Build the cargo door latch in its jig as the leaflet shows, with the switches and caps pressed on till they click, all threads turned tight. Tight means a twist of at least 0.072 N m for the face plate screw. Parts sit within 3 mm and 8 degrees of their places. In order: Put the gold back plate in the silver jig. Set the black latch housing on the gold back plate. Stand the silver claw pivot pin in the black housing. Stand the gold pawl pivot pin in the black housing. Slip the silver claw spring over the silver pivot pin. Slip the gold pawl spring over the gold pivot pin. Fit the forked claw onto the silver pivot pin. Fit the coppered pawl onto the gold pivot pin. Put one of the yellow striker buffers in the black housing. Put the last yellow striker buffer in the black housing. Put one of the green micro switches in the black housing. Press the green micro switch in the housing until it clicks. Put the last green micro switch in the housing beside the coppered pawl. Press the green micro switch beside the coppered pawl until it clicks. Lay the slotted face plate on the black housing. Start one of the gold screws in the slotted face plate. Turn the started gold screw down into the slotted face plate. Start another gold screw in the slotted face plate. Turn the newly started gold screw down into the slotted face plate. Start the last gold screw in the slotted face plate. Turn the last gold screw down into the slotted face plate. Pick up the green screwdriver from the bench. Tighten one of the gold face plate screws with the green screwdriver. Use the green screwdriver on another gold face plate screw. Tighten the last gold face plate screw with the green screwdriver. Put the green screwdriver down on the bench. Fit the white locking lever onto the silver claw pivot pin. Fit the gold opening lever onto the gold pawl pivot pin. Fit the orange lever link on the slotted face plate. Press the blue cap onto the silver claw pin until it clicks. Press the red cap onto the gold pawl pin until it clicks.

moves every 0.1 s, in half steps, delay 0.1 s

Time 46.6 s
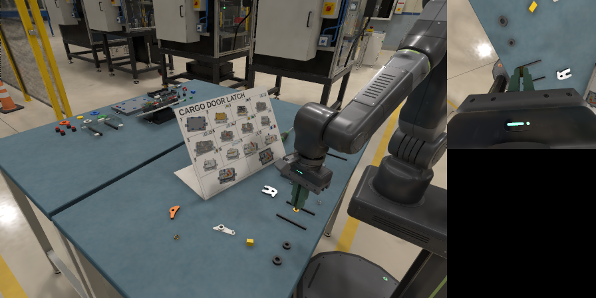C531 R552613373500600500437500578007e614491393

R552500611
R552500611
R552500611
R554498611
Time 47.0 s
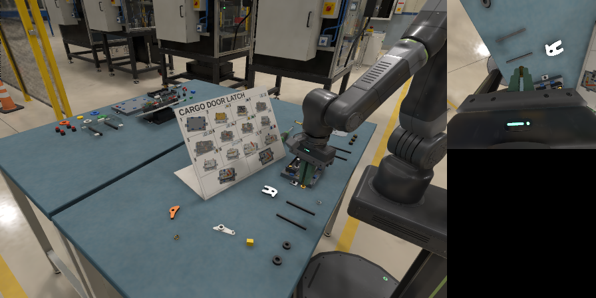C531 R564613400500600499437500578007e626486407

R554498611
R552500611
R552500611
R548504606
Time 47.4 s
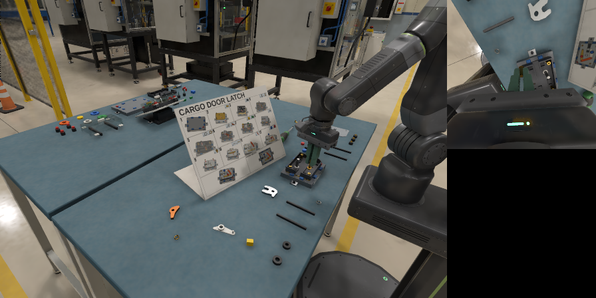C531 R576613424500600499437501578007e635484414

R541524585
R529544560
R512546532
R503538512
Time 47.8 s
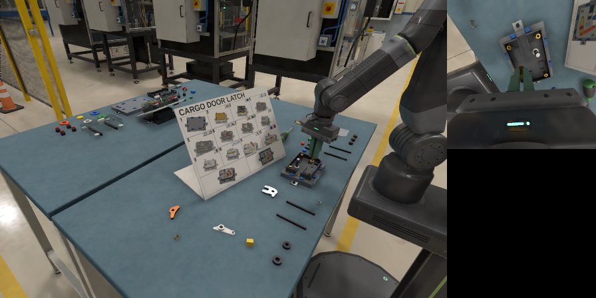C531 R582620438500600500437500578007e629485418

R500520502
R502506500
hold
hold
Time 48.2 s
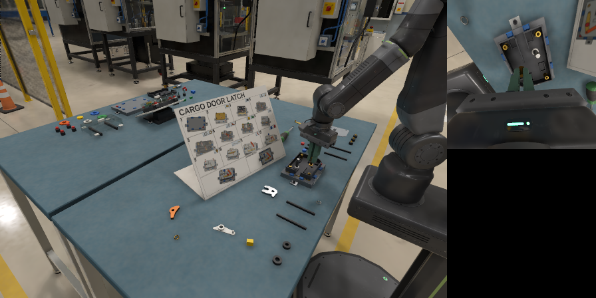C531 R582623438500600500437500578007e626485418

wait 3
R502500500
R506504503
R507506505
R507504507
R507504507
